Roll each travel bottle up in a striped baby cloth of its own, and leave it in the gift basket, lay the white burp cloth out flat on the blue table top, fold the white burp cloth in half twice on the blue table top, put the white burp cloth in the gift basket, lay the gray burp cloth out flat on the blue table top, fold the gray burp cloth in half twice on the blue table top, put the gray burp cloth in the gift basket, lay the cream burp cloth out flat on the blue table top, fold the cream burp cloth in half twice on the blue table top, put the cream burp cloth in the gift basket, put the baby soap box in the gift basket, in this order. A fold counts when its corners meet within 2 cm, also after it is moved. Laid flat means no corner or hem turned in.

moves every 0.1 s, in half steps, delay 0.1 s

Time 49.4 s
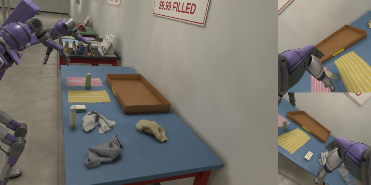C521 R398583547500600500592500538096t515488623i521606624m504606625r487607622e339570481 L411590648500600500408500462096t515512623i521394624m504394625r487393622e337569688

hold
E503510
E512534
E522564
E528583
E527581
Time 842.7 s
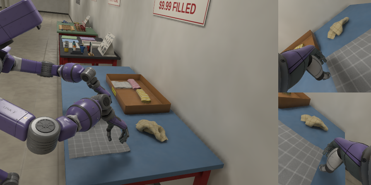C521 R495646474493600497593507535037t515521624i521573625m504573625r487574622e442601398 L464646553493600497406493466037t515479624i521427625m504427626r487427621e373603569

hold
hold
hold
hold
R491500497t500499500 L491500497i500499500m500499500
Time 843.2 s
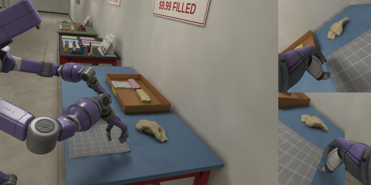C521 R494646474493600497593507535037t515521624i521573625m504573625r487574622e442601398 L464646553493600497406493466037t515479624i521427625m504427626r487427621e373603569

R481500495t500498500i500501500m500501500r500501500 L481500493t500501500r500499500
R467500490501500498500 L469500491501500498500i500499500
R458500487t501498500i500502500m500502500r500502500 L460500487t500502500i500498500m500498500r500498500
R446502484501500496500 L449502481501500498500
R440502482t500498500i500502500m500502500r500502500 L444502479501500496500t501503500i500498500m500498500r500498500
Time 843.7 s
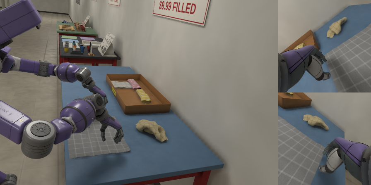C521 R484646471496600498594505535041t515519624i521575625m504575625r487576622e439602392 L454646550495600498406495465041t514481624i521425625m504425626r487425621e366604572

R437504481501500498500 L440502478
R435504480501500498500t500497500i500502500m500502500r500502500 L440504478501500498500t500502500i500498500m500498500r500498500
R436506478501500498500e485500465 L440506478501500498500
R437506479501500498500t500497500i500502500m500502500r500503500 L440508478t500502500i500498500m500498500r500497500
R439508480i500502500r500502500 L440510478500500500500t500502500i500498500m500498500e459492513
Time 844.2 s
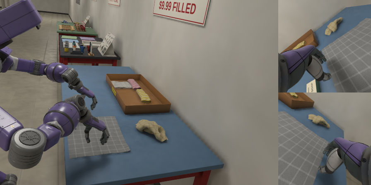C521 R467648465498600499594502535047t515515624i521578625m504578625r487579622e435603382 L438648544498600499406498465047t515484624i521422625m504422626r487421621e353604576

R439510480500500500500t500497500i500503500m500503500r500503500 L440510478500500500500t500502500i500498500m500498500e459490513
R440512478 L442510479t500502500i500498500m500498500r500498500
R441518476500500500500 L443516477500500500500t500502500i500498500m500498500
R446526478 L446526478t500502500
R453536483i500501500 L454538481i500499500r500499500
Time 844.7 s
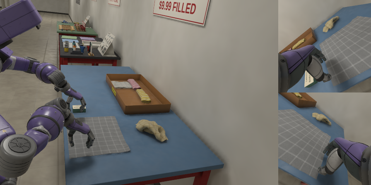C521 R452653460499600499594502535052t515513624i521580625m504581625r487581622e430606375 L423653538499600500406499465052t515487624i521420625m504419626r487419621e343603578

R462542486 L462542486
R471540487 L473540488
R479532492 L480532491
R487522495 L485522494
R492512497 L492512499
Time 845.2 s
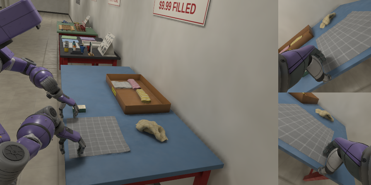C521 R446660457498600499594502535053t515513624i521581625m504581625r487581622e426610373 L418660536499600499406498465053t515487624i521419625m504419626r487419621e338606578

hold
R500502500
hold
hold
hold
R500502500 L501504498
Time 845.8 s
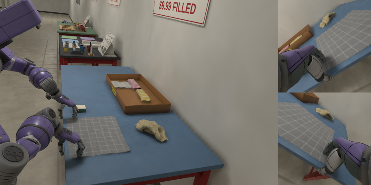C521 R446661457498600499594502535053t515513624i521581625m504581625r487581622e426610373 L417661536498600499406498465053t515487624i521419625m504419626r487419621e338606578

R500508500 L501508498
R500510500 L500510500
R500506500
R500502500 L500504500
R500502500 L500504500
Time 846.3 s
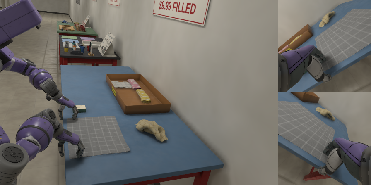C521 R446663457498600499594502535053t515513624i521581625m504581625r487581622e426611373 L417663536498600499406498465053t515487624i521419625m504419626r487419621e338607578

Rm501501500
R500502500
Lm500499500
hold
L500502500
R500502500500498500500
Rm500501501 L498502499500496500500
R500504500501496498500 L497504497501496498500
L497504497
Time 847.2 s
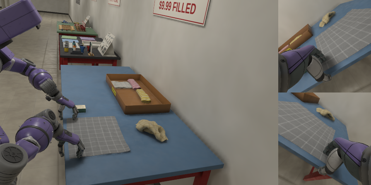C521 R446663457500600499593501536053t515513624i521581625m504580625r487581622e425611372 L417663535499600500407499464053t515487624i521419625m504418625r487419621e338607577

R493504495503500492500 L491504497503500492500
R484508492507500481500 L481508493507500481500
R476510489510500474500m500502500 L474510490510500474500
R472510490512500473500 L473510488510502472500m500501500
R474512490513502471500m500499500 L476512491511502470500
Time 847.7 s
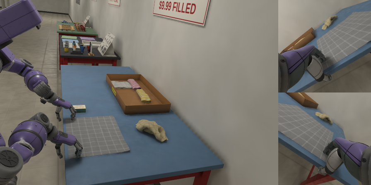C521 R443664456514599505592485536054t515513624i521581625m504583626r487581622e420614368 L414664534514599505408515464054t515487624i521419625m504417625r487419621e331609577

R477512492511502470500 L479512492511500470500m500502500
R479512492511500470500 L480512491510500472500
R481512493511500470500 L482514491511500470500
R486512493510500472500m500499499 L483514494511500470500
R485512494511500470500 L485516494511500470500
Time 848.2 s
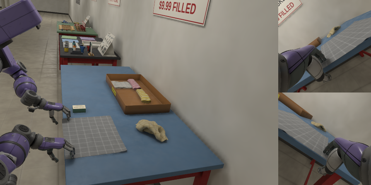C521 R439667454540591515585458532054t515513624i521581625m504582626r487581622e412620365 L410667532540591515416542468053t515487624i521419625m504418625r487419621e323613574

R487514495511500470500m500499500 L487516495510500472500
R489514496513500471500 L489516496511502470500
R491514497513502471500 L491516497511502470500
R492514497510502472500 L493516495510500472500
R494514498510500472500 L492516497510500472500m500503500
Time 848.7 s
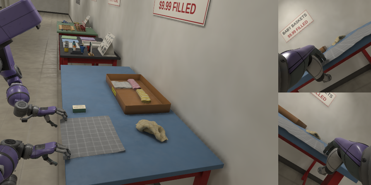C521 R436669453562575523570434526054t515513624i521582625m504583626r487581622e405627366 L407670531563575523430567474054t515487624i521418625m504417625r487419621e319620569

R496512499510500474500 L494516498510500474500
R496510499508500477500i500498500m499498499 L498514499508500477500m500504499
R498508499507500481500m499497499 L500512500506498483500i500502500
R501506498504500489500 L500510500504498489500i500503500m500505499
Ri500497500m500497500
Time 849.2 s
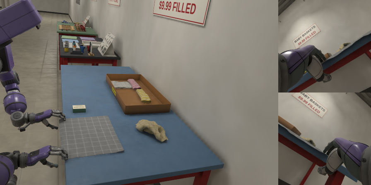C521 R436671453576558529554418520054t515513624i521582625m503582625r487581622e402631368 L407671531577557528447582480055t515487624i521417625m504417625r487419621e319626564

Li500504500
Lm500506499
L501504503
R502498501m501497500 L501500503i500505500
R502488501 L504490501m500507499
R509484503i499497500 L508486503501500503500m500506500
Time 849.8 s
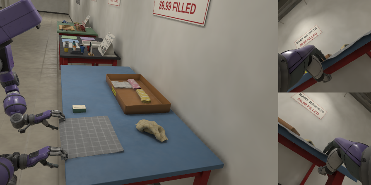C521 R436671453577558529554418520053t515513624i521581625m504581625r487581622e402631368 L407671531577557528447582480053t515487624i521419626m504419625r487419621e319625565

R518488509i499500500m499500500 L513490505
R520500509i500501500m500502500 L513498505i500498500m500497501
R517508506i501502500m500502500 L509506503i500497500m500495500
R508508503501500498500 L504508501m500496500
R502504501i500501500
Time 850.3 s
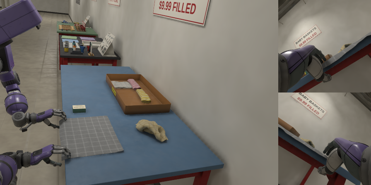C521 R440670455577557529554418520053t515513624i521581625m504581625r487581622e403631369 L409670532577557529446582480053t515487624i521419625m504419625r487419621e320626565

L499502502
hold
hold
R500502500 L500504500
R500506500 L500508500
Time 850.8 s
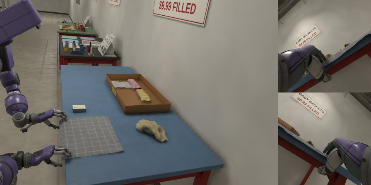C521 R440670455577557529554418520053t515513624i521581625m504581625r487581622e403631369 L409671532577557529446582480053t515487624i521419625m504419625r487419621e320626565

R500508500 L501508498
R500506500 L500506500
hold
L500504500i500502500
R500502500
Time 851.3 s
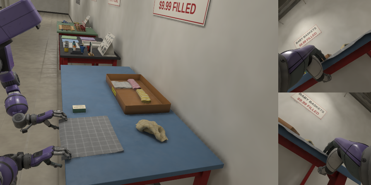C521 R439671454577557529553418520054t515513624i521582625m504582625r487581622e403631369 L409671532577557529447582480055t515487624i521417625m504417625r487419621e320626564

R498502499i500498500 L498504499i500503500m500503500
R494502498m500498500 L496504499
R491502497 L494502498
R489504496 L494502498i500504500m501504500
R489504494m500497500 L494504498m501505500
R489502494 L494504498i500504500
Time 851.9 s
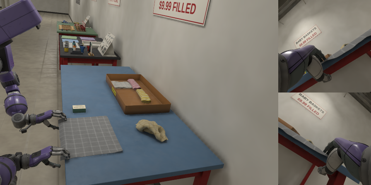C521 R437671454577557529553418520055t515513624i521583625m504583626r487581622e402631368 L408671531577557529447582480055t515487624i521417626m504417626r487419621e319626564

R489502494i500497501 L494504498i500505499
R492504497i500496500 Lm500505499
Rm500496500 Lm500506499
L498504499
Ri500495500m500495499 Li499505500m499506499
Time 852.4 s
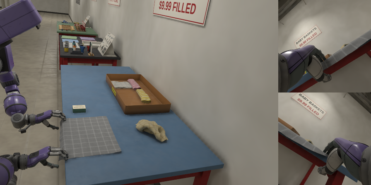C521 R436671453577557529553418520055t515513624i521582626m504583626r487581622e401631368 L408671531577557529447582480054t515487624i521418625m505418626r487419621e319626564

hold
hold
hold
R504496501t500502501i500498500m500497500r500498500 L502496501t500498500i500503500m500503499r500502500
R508488503t500505500m500498499r500496500 L506490502t500496500m500502500r500505500
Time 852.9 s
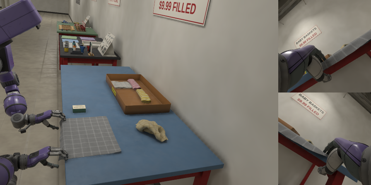C521 R436671453577557529553418520052t515514624i521581626m504580625r487580622e401631368 L408671531577557529446582480051t515487624i520420625m504420625r487420621e319626564

R510486502t500502501i500498500m500498500r500498500 L509488505t500498500m500502500r500502500
R510490502t500504500i500495500m500495500r500495500 L509490505t500496500i501505500m500504500r500505500
R509492503t500504500i500495500r500495500 L508490503t500496500m500505500r500505500
R509492503t500504500i500494500m500495500r500495500 L508492501t500496500i500504500m500505500
R509492503t500504500i500494500m500495500r500495500 L508492501t500496500i500504500m500504500r500505500
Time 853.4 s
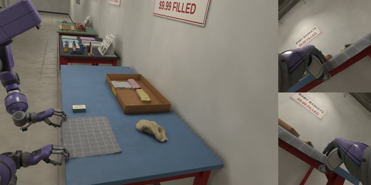C521 R439668454577557529554418520041t515519624i521575626m504575625r487574622e403630367 L410668532577557529446582480041t515481624i521426625m504425625r487426621e319625565

R508492503t500504500i500494500m500495500r500494500 L506492502t500496500i500504500m500504500r500505500
R504492501t500504500i500494500m500495500 L502492501t500496500i500504500m500504500r500505500
R499492497t500504500i500494500m500495500r500495500 L500492500t500496500i500504500m500504500r500505500
R496494499t500505500m500495500 L498492499t500496500i500504500m500504500
R496494499t500505500i500495500m500495500r500495500 L496494499t500496500i500504500m500504500r500505500
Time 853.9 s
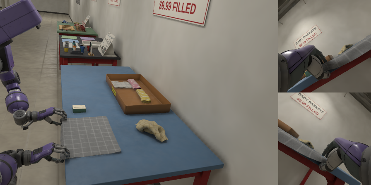C521 R439666454577557529554418520024t515526625i521565626m504566625r487566622e403629367 L410666532577557529446582480027t515475624i521433625m504432625r487434621e319624566

R496492499t500505500m500495500 L496494499t500496500i500504500m500504500
R496492499t500505500i500495500m500495500r500495500 L496494499t500496500i500504500m500504500r500505500
R498494499t500505500m500496500 L496494499t500495500i500504500m500504500
R498496499t500505500i500495500m500495500r500495500 L496496499t500495500i500504500m500504500r500505500
R498496499t500505500 L496496499t500496500i500504500m500504500
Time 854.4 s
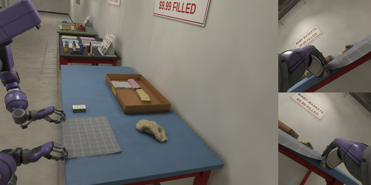C521 R439664454577557529554418520011t515533625i521559626m504559625r487559622e403629366 L409665532577557529446582480016t515469624i521439625m504438625r487440622e319623566

R496496499t500507498i500494498m500498499r500493500 L496496499t500495500i500504500m500505500r500505500
Rt501513496i500491497m500496499r500493500 L496496499t500495500i500504500m500505500r500505500
R498498499t500504500i500495500m500496500r500495499 L498496499t500495500i500504500m500505500r500505500
R498498499i500498501r500494499 Lt500495500i500505500m500505500r500505500
Rt499495501i500502500m500496501r500495500 Lt499495500i500505500m500505500r500505500
